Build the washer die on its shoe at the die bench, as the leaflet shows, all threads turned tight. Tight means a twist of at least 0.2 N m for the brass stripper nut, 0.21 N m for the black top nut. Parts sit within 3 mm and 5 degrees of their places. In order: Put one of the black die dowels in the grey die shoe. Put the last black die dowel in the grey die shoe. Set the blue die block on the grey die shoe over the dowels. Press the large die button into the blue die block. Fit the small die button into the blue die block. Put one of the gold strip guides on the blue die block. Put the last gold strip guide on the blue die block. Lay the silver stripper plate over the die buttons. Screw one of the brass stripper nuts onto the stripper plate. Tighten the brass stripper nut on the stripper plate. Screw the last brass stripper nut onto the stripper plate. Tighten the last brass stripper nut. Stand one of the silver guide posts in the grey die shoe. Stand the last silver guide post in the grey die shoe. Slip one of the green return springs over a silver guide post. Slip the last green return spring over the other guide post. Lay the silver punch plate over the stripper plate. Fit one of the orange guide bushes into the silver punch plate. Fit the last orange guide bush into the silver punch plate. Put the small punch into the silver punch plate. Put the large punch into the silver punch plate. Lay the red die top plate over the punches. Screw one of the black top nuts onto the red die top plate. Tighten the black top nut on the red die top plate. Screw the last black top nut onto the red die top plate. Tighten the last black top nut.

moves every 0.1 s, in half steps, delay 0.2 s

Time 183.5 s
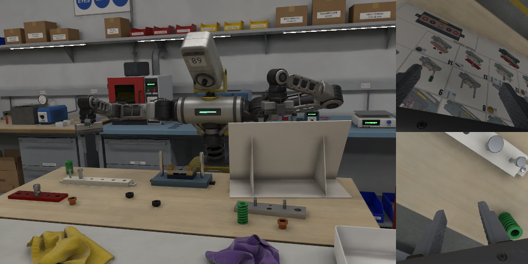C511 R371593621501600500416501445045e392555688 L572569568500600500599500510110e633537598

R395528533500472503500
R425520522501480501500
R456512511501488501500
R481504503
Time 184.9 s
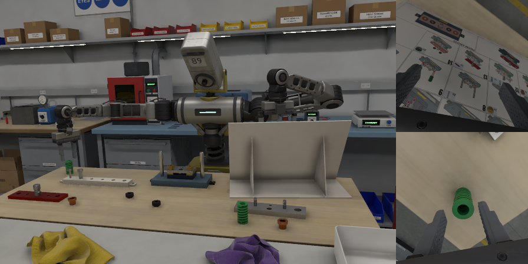C511 R347602629500600500431500428045e391554686 L572569568500600500599500510110e633537598

R500522500
R500514500
R500508500500500500460
R500504500500500500460
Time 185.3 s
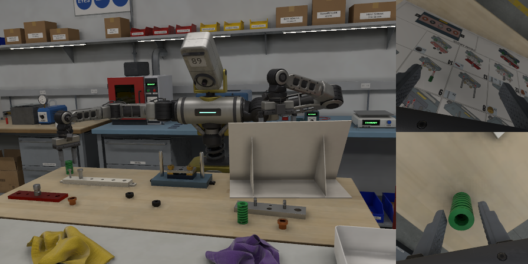C511 R347608629500600500431500428045e391554686 L572569568500600500599500510110e633537598

R500502500500500500460
R500500500500500500490
R500500500500500500490
R500500500500500500490
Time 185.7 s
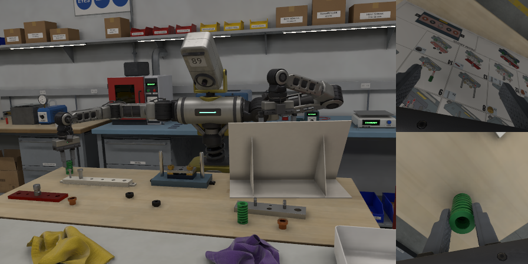C511 R347609629500600500431500428029e391554686 L572569568500600500599500510110e633537598

R500498500
R500486500
R503474500
R511468498
R523466493
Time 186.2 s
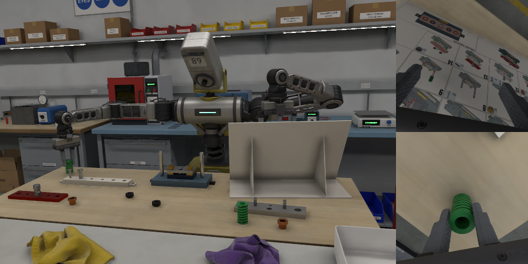C511 R347606629500600500431500428029e391554686 L572569568500600500599500510110e633537598

R552462483500498500500
R582458474500496500500e508504515
R605470469500496500500e508508515
R616486464e504508507
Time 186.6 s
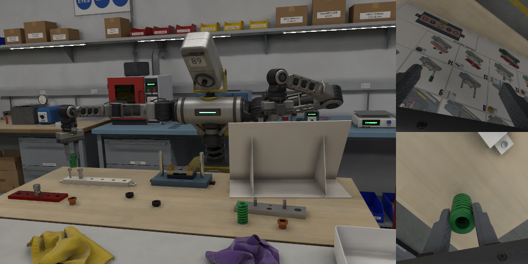C511 R358598625500600500432500427029e392554688 L572569568500600500599500510110e633537598

R621494463500496497500
R621490463500496497500
R619476464500496500500
R615460466500496500500
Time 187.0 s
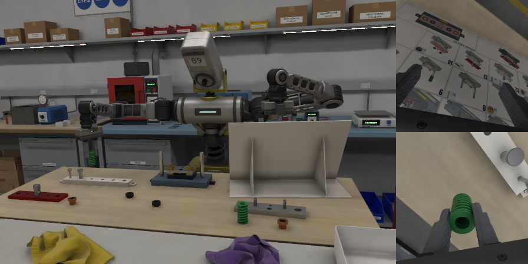C511 R383595617500600500434500425029e392554687 L572569568500600500599500510110e633537598

R611444467500496497500
R605434467
R603430468499498499500
R603432468500496500500
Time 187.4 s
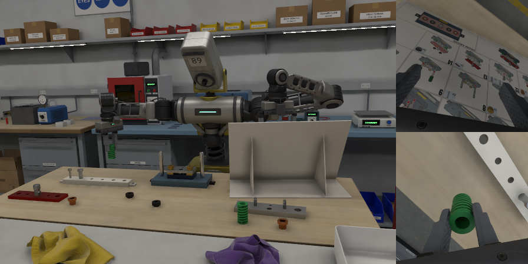C511 R407584609500600500436500424029e387551675 L572569568500600500599500510110e633537598

R608440467501496499500
R613452464500496497500e502454371
R618472463500496497500e516446375
R621490463500496500500
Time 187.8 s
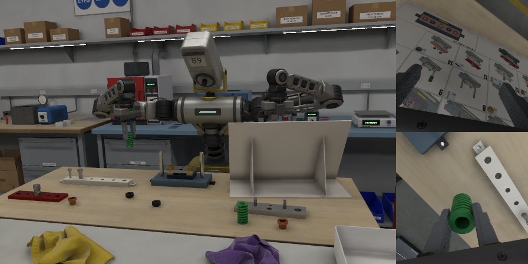C511 R430571602500600500438500422029e383544649 L572569568500600500599500510110e633537598

R622498462500496500500
R625500462500496497500
R625500462500496497500e573458382
R625498462e590456391
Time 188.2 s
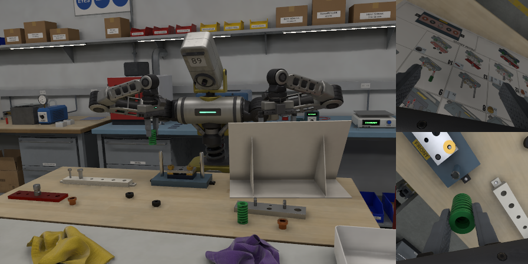C511 R456570593499600500440500420029e392534620 L572569568500600500599500510110e633537598

R625498462499496499500e599464401
R625500462e605472413
R616500464500496497500e604478430
R603502468
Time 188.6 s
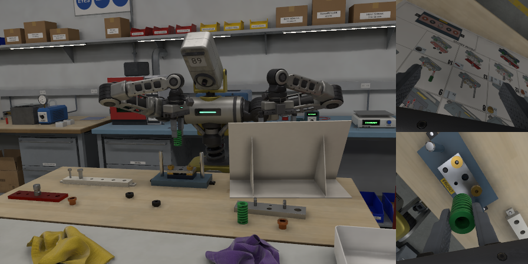C511 R483570585499600500443499418029e413526598 L572569568500600500599500510110e633537598

R573504476499498499500
R542506486
R517514492
R506520497
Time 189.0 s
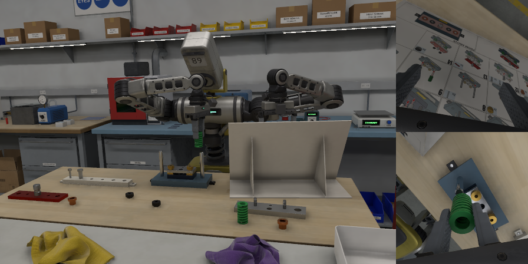C511 R499571579500600500444500417029e428524589 L572569568500600500599500510110e633537598

R501514499
hold
hold
hold
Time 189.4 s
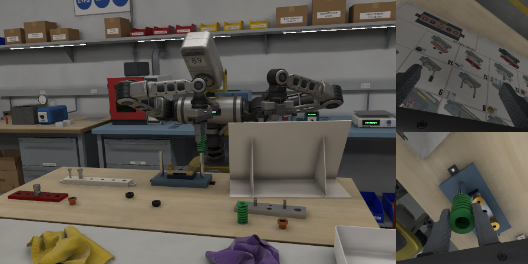C511 R500574579500600500444500417029e428525589 L572569568500600500599500510110e633537598

R500500500
R501502501
R501506501
R500508500
R500508500
R500508500
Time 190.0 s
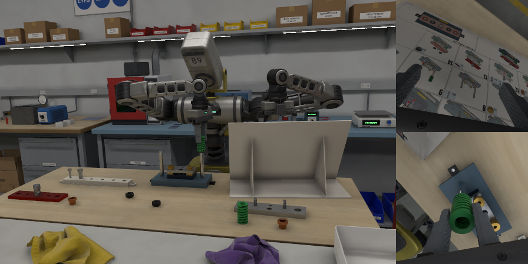C511 R500575579500600500444500417029e428526588 L572569568500600500599500510110e633537598

R500510500
R500510500
R500506500
hold
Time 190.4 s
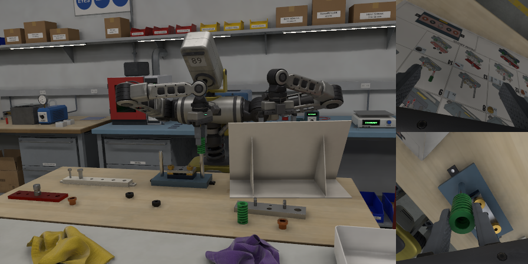C511 R500578579500600500444500417029e428527588 L572569568500600500599500510110e633537598

hold
R500510500
R500522500
R500540500
